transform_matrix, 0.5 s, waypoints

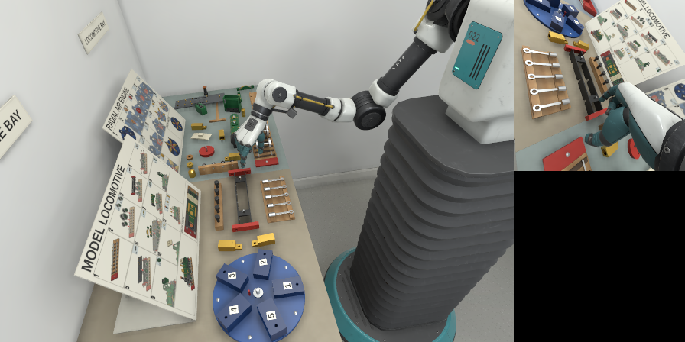R 529 -225 930, 7 -4 -100, 74 67 3, 50, tips 15 2 124, 15 91 125, 6 43 74, -10 40 66, -21 40 59. Base. Camera 558 527 1553, -4 -74 -67, -99 12 -8
matrix: -0.672 0.737 0.072 0.529 0.737 0.675 -0.035 -0.225 -0.075 0.030 -0.997 0.930; gripper: 0.050; thumb: 0.015 0.002 0.124; index: 0.015 0.091 0.125; middle: 0.006 0.043 0.074; ring: -0.010 0.040 0.066; little: -0.021 0.040 0.059
base: 0.000 0.000 0.000

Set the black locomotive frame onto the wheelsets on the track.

matrix: -0.962 0.244 0.125 0.570 0.243 0.970 -0.025 -0.126 -0.127 0.006 -0.992 0.929; middle: 0.006 0.044 0.074; little: -0.022 0.040 0.059
